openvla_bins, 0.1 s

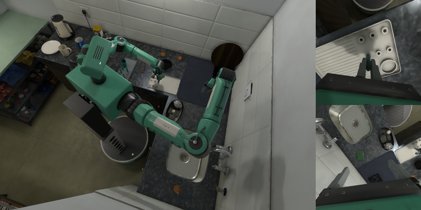R 329 -55 989, -4 42 91, -79 -57 23, 110. L 7 -249 1576, -3 42 91, -67 -68 29, 12. Base. Camera 2223, 4 -42 -91

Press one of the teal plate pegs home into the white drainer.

128 128 128 128 128 128 255 128 127 125 128 128 128 0 128 128 128
